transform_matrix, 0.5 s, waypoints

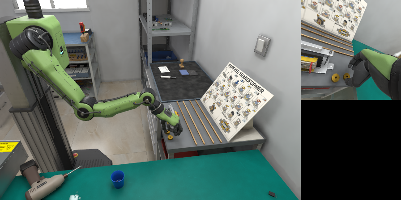R 650 -277 897, 3 1 -100, 93 -35 2, 35, tips 15 22 124, 24 72 126, 6 72 125, -10 40 66. Base. Camera 511 -952 1519, 5 84 -54, 100 -6 -1
matrix: 0.354 0.935 0.032 0.650 0.935 -0.354 0.014 -0.277 0.024 0.025 -0.999 0.897; gripper: 0.035; thumb: 0.015 0.022 0.124; index: 0.024 0.072 0.126; middle: 0.006 0.072 0.125; ring: -0.010 0.040 0.066
base: 0.000 0.000 0.000

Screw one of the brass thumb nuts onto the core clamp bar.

matrix: 0.360 0.933 0.024 0.648 0.933 -0.360 0.007 -0.283 0.016 0.020 -1.000 0.886; index: 0.024 0.072 0.125; ring: -0.010 0.039 0.066
